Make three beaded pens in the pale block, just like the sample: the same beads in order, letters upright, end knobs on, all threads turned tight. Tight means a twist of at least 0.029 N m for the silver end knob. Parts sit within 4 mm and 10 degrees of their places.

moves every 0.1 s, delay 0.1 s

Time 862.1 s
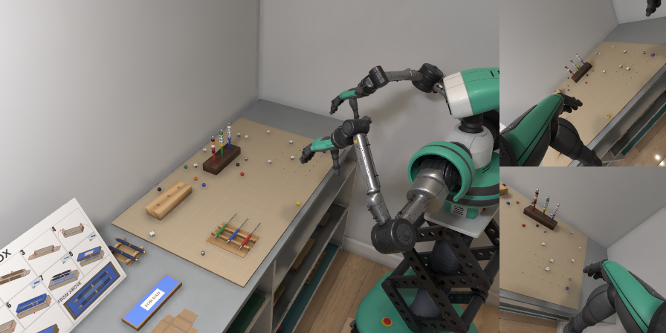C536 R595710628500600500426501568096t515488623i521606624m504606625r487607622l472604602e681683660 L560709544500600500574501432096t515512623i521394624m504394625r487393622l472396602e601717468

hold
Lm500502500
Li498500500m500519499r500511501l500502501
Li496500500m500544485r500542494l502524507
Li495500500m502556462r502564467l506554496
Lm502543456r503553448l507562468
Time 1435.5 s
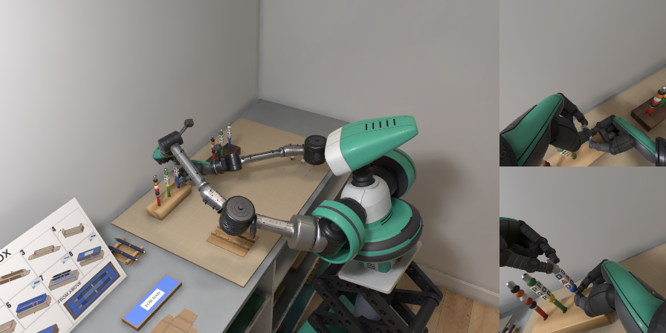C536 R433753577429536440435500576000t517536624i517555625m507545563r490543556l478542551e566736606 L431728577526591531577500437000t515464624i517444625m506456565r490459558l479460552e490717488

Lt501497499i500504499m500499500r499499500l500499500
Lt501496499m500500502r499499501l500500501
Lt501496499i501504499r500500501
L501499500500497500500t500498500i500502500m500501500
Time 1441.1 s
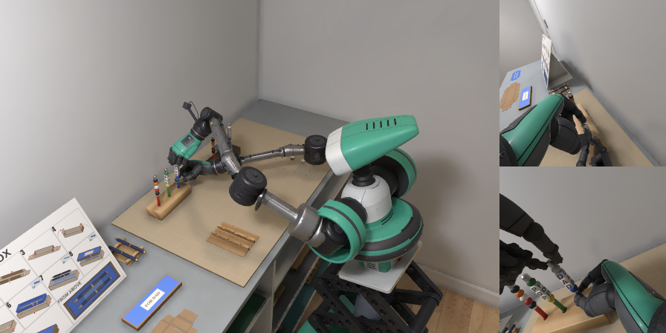C536 R433753578429536439435500576000t516536624i517556625m507545563r490543556l478542551e566736606 L432728576469591526564499577008t515470624i515436625m506457570r490460563l478460555e498705508

Lm500500502
Li500501500m500499502r500500502l501501503
Lt500496500i500505500
L500501500
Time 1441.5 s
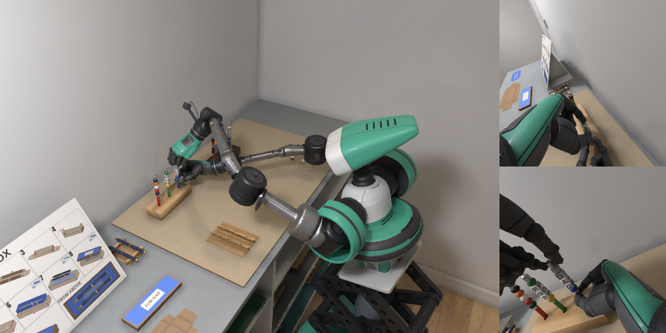C536 R433753577429536440435500576000t516536624i517556625m507545563r490543556l478542551e566736606 L432728576469591526564500577009t515470624i515436625m506457573r490460565l478460558e498705509

Li501505500
L501500500499502501500t500497500i501505500
L501499500499509501500t500497500i501505500
L500499499500519500500t500501500i500501499
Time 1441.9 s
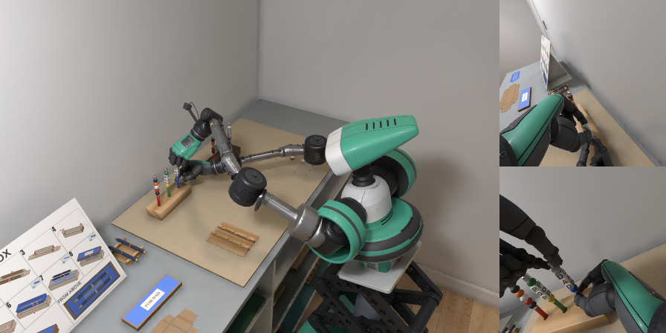C536 R433753578429536440435500576000t516536624i517556625m507545563r490543556l478542551e566736606 L432728577469592526566501575003t515466624i516442626m506456574r490460566l479461560e498705508

L498499498501531499500t500496499i500505498m500500499l500500499e491502459
L497499497501541499500t500492497i501508496m500500497r500500497l500500498
L498499497501546499500t501488496i502510496l501500497
L498499499501548499500m500500497r500500497
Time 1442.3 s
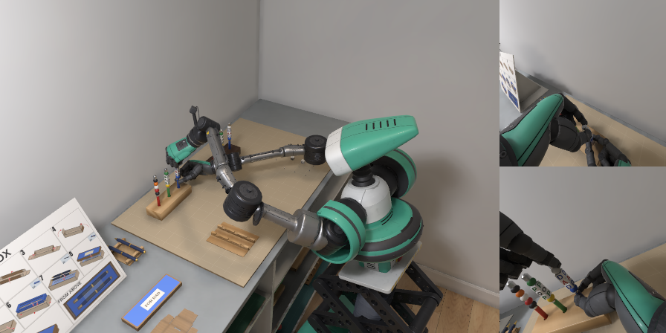C536 R433753577429536440435500576000t516536624i517555625m507545563r490543556l478542551e566736606 L432728577483592536591500542002t515466624i516444625m506456573r490460565l479461559e494706493

L497498500501549500500m500500497r500500497l501499497e495516475
L496498500501549500500i501509497m500500497r500500497
L497498501502545500500m500500497r500500497l500500498
L497498501502539500500m500500497r500500497l500500498
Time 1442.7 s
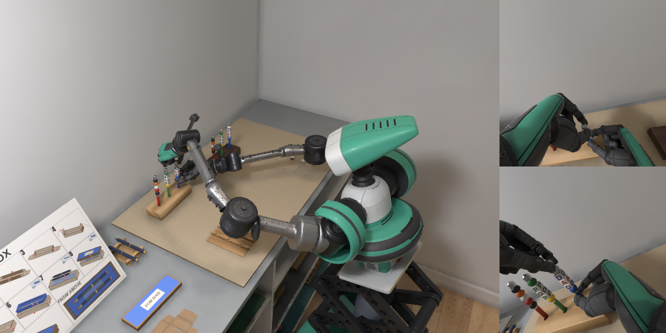C536 R433753577429536440435499576000t517536624i517555625m507545563r490543556l478542551e566736606 L431728576515592536593499463000t516464623i516444625m506456569r490460561l479460555e492714483

L498498501502525500500
L500498501501510500500m500500497r500499498l500499498
Lt500492498m500500497l500499498
Lt500496499i501504499r499499499
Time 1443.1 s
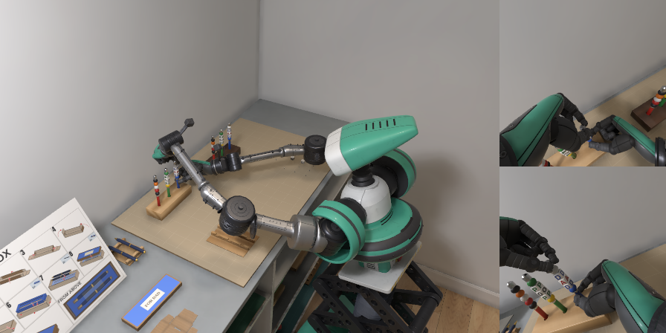C536 R433753577429536439435500576000t517536624i517555625m507545563r490543556l478542551e566736606 L431728577526591531578500437000t516461622i517448623m506456566r491460558l479460553e490717488

L500500499500500500500t499503501i500498501r499498499l500499499
Lt499502501m500500501r499498500l500500501
Lt498509502i498488502m500501510r500501509l501502508
Lt498511502i497486502
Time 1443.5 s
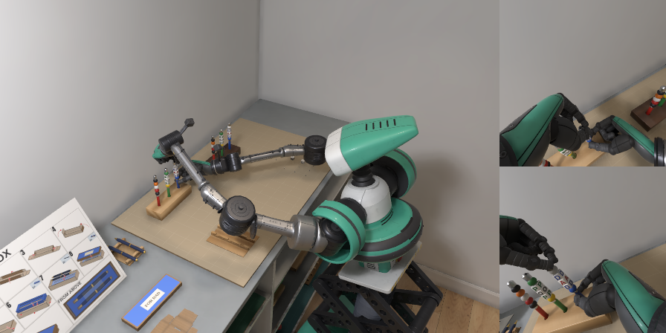C536 R433753577429536439435500576000t517536624i517555625m507545563r490543556l478542551e566736606 L431728577526591531577500437000t516463623i517448624m506456565r490458558l478459552e490717488

Lt499510501i498485501l500501506
Lt500504500i499494500r500500502
Lt501500500i500499500
Lt500498500i500503500
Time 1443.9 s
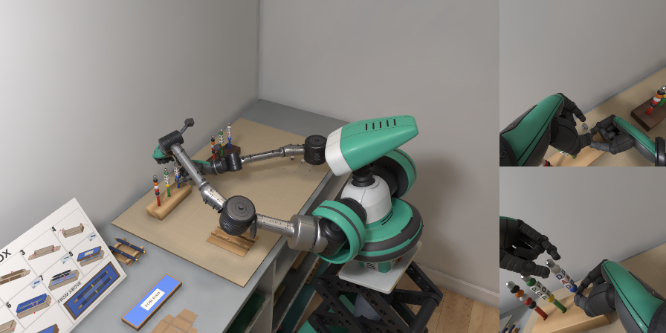C536 R433753578429536440435500576000t517536624i517555625m507545563r490543556l478542551e566736606 L431728577526591531578500437012t515472624i515433625m506457574r490460566l479461560e490717488

L500499500500499500500
L501499500500496500500t500499500
L502499499500488500500
L503500498499471500500e504489481
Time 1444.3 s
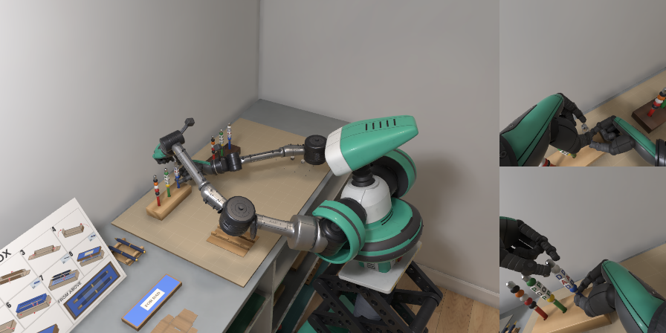C536 R433753578429536440435500576000t517536624i517555625m507545563r490543556l478542551e566736606 L431728577524591532581499441010t515471625i515436625m506457574r490460566l478461560e491717488

L504500498499457500500
L505499499500451501500
L505500501500448501500
L504500502499445500500e508479537
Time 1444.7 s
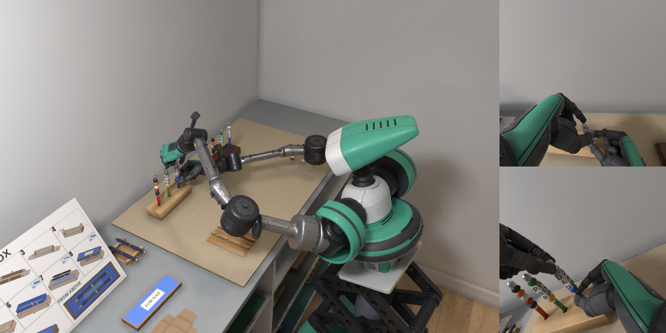C536 R433753577429536440435499576000t517536624i517555625m507545563r490543556l478542551e566736606 L432728576500591541600500501009t515471625i515436625m506457574r490460566l478461560e492711482

L503500502499444500500e511480554
L503498502499451501500
L504499502499462501500
L503499501499479500500
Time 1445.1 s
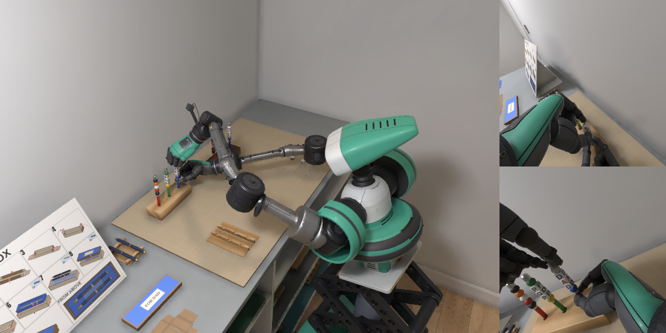C536 R433753578429536440435500576000t517536624i517555625m507545563r490543556l478542551e566736606 L432728576471591530572500569009t515471625i515436625m506457574r490460566l478461560e497704501

L501500501499493499500
hold
hold
L501500500
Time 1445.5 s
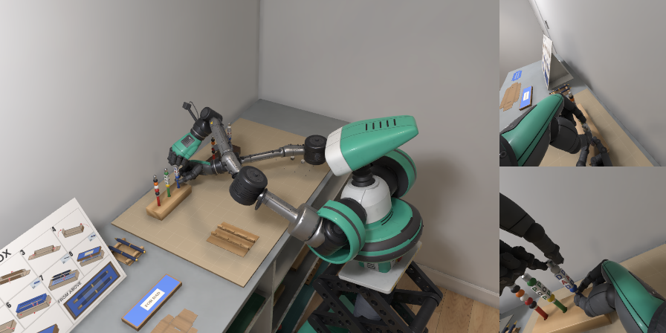C536 R433753577429536440435500576000t517536624i517555625m507545563r490543556l478542551e566736606 L432728576469591526563500577009t515471625i515436625m506457574r490460566l478461560e499704509

hold
Lt500494500i500505500
L499500499
L499501499500501500500i501505500
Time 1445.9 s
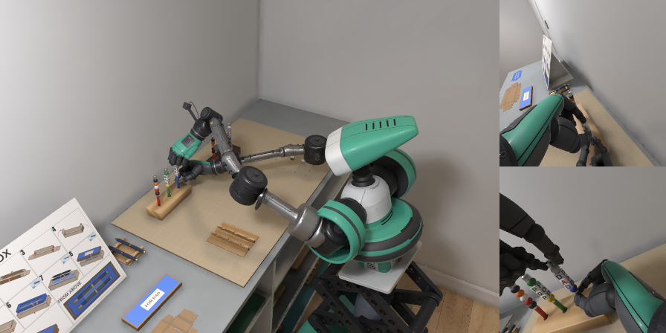C536 R433753577429536440435500576000t517536624i517555625m507545563r490543556l478542551e566736606 L432728577469592526563500577006t515468625i515438626m506457574r490460566l478461560e499704509

Rt501517494 L500500499500502500500t500495500i501505500
L500500499500507500500t500495500i501505500
L500499499500516500500t500497499i500503499
L499499498500526500500t501493497i501507497m500500498r500499498l500500498e492500465
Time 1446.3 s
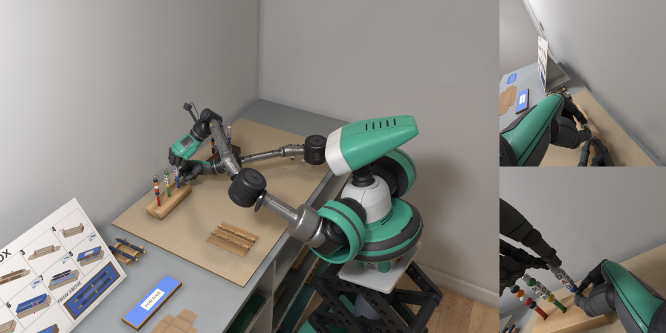C536 R433753578429536440435500576000t516536624i517555625m507545563r490543556l478542551e566736606 L432728576471592528570500572001t515465625i516441626m506457574r490460566l478461560e498705507

L498499498501535500500t501491496i501508496m500500497r500500497l501500497
L498499498501538500500t500490497i501509497
L498499498501535500500m500500497r500500497l501499497
L499498499501525500500m500500497r500500497
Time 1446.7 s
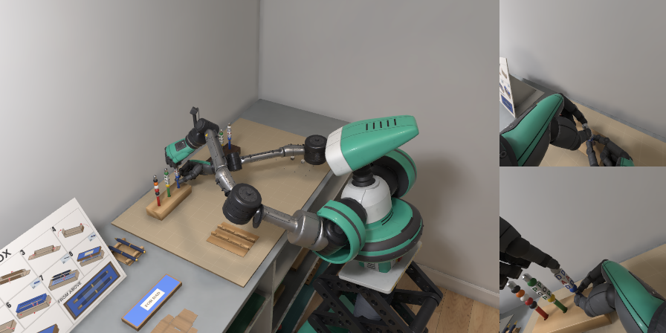C536 R433753577429536440435500576000t516536624i517555625m507545563r490543556l478542551e566736606 L431728576485592537593500535000t516464624i516442625m506456572r490460564l479461557e494707490

L500498500501512500500m500500497l501500498
Lm500500497r500500497l500500498
hold
Lm500500497r500499497l500500498
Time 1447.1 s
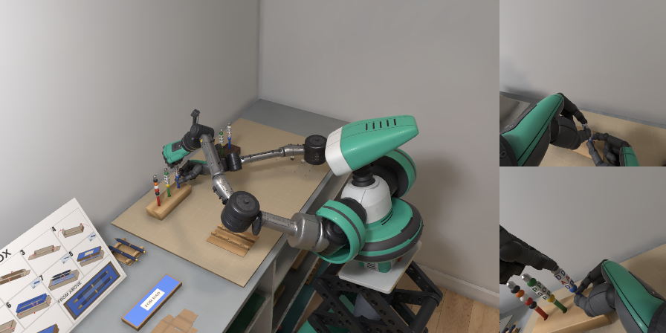C536 R433753578429536440435500576000t517536624i517555625m507545563r490543556l478542551e566736606 L431728576494591540599500513000t515464625i516442625m507456568r490460560l479460554e493710485

L499499500500510500500e500501495
L498499500500529500500m500500497r500499498l500499498
L497499499500542499500
L496498500501546499500
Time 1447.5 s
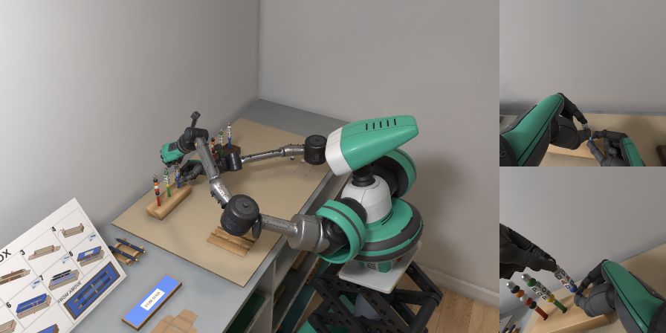C536 R433753578429536440435500576000t517536624i517555625m507545563r490543556l478542551e566736606 L431728576506592539599500485000t515464625i516442625m507456565r490459558l479460552e492711483

L497498501501536500500m500499498r500499499l500499499
L499498501501517501500
hold
L501498499501500500500t501492498i501507498r499499499
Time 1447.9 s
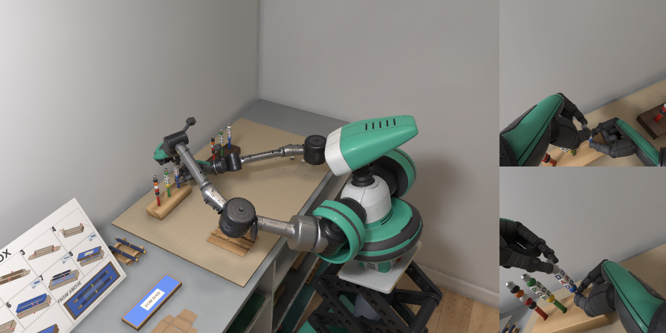C536 R433753578429536440435500576000t517536624i517555625m507545563r490543556l478542551e566736606 L431728576522592534585500447000t515464625i516442625m507455563r490458556l478459551e491716485

L500499499501500500500t501493498m500500501r499499500
Lt501495499i501504499m500500502r500500501l501500502
Lm500501503r500500503l501501503
L501499500500498500500t500497499i500502499m500500501r500500501l500500501e501496500
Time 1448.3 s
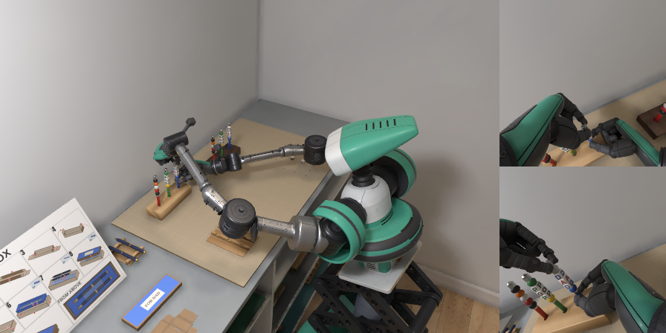C536 R433753577429536440435500576000t517536624i517555625m507545563r490543556l478542551e566736606 L431728576522591534584500447001t515464625i516442626m507455564r490458557l478459552e491716485

L501498500500496500500t500499500i499500500m500500498r500500498l499500499e503495497
L502498499500487500500t500501500i500499500m500500498r500500498
L503501499499473500500t500502500i500499500m500500498
L503499499499463500500t500502500i500498500
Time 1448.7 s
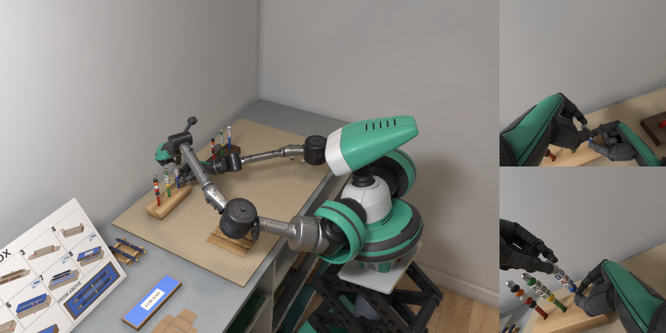C536 R433753577429536440435500576000t517536624i517555625m507545563r490543556l478542551e566736606 L431728576516591537592500460002t515465625i516441626m507455563r490458556l477459551e491715483

L504500499499457500500t500503500i499497500
L504500500500455500500t500505500i499495500m500499503r500501502l501500501e506480519
L504500501499454500500i499497500m500501504r500502506l502503503
L503500501499458501500i500498500m500501508l501502505
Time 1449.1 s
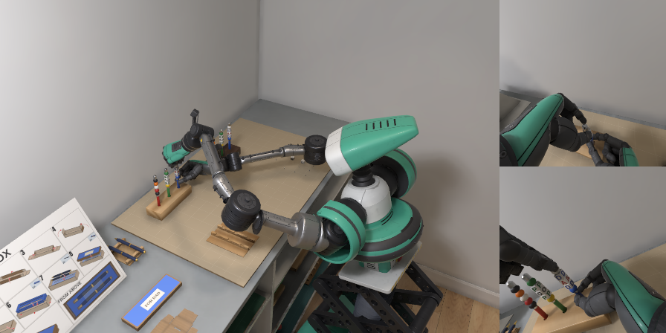C536 R433753578429536440435500576000t516536624i517555625m507545563r490543556l478542551e566736606 L431728576491591540597500523008t514469625i515437626m507455564r490459557l478459552e493709485

L503501502499465501500m499501504l500501503
L502501501499476500500r500500502l500500502
Lm500500502r500500502l500500502
Lm500500502r500500502
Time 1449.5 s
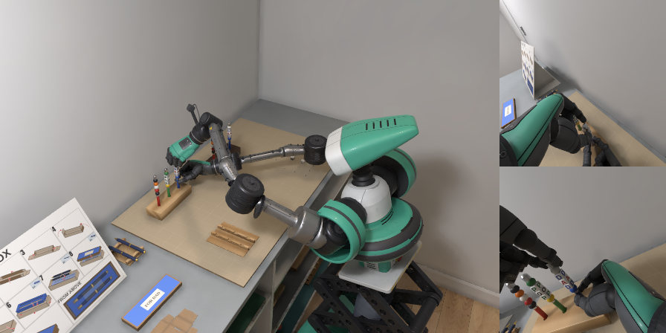C536 R433753578429536440435500576000t516536624i517555625m507545563r490543556l478542551e566736606 L432728576474591532578500563010t514471625i515436626m506456569r490460563l478461556e496705499

Lm500500502r500500502
Lm500500502r500500502l501500502
Lm500500502
Lm500500502
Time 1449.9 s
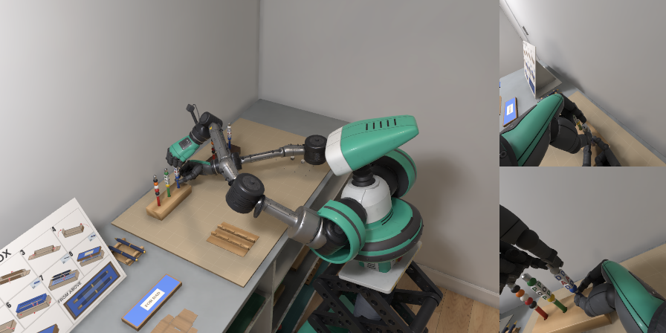C536 R433753577429536440435500576000t516536624i517555625m507545563r490543556l478542551e566736606 L432728576474591532578500563010t514471625i515436626m506457572r490460565l479461558e496705500

Lm500500502l500500501
L501500500
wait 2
L500499500
Lt500495500i500504500
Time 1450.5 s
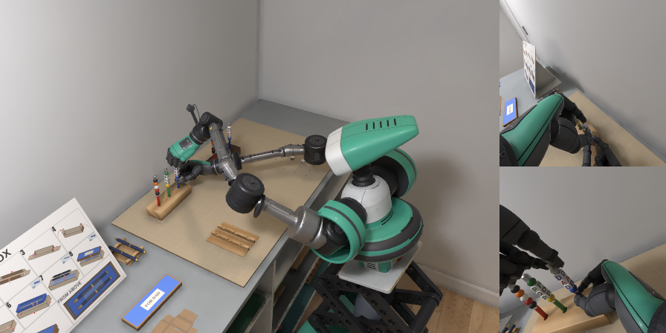C536 R433753577429536440435500576000t516536624i517555625m507545563r490543556l478542551e566736606 L432728576474591531578500563010t514471625i515436626m506457574r490460566l479461560e496705500

Lt500493500i500506500
L501499499i500506500
L501499498500501500500t501493500i501506500
L500498498500503500500i500504500
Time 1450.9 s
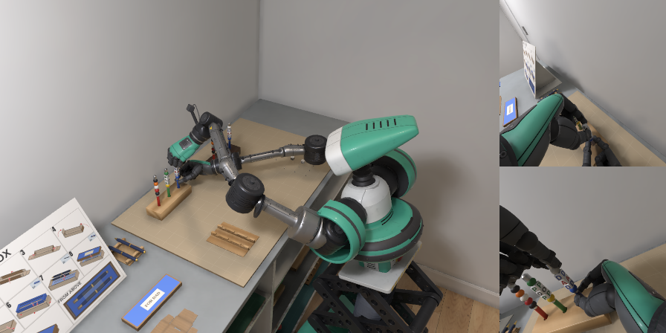C536 R433753577429536440435500576000t516536624i517555625m507545563r490543556l478542551e566736606 L432728576474591531578500562002t515465625i516441626m506457574r490460566l479461560e496705500

L499499499500512500500t501494498i501506498
L499499499500522500500t501491496i502510496m500500497r500500497l501500498e496502475
L498500498501531499500t501490496i502510496
L498499498501537499500t500489497i502511497m500500497r500500497l501500497
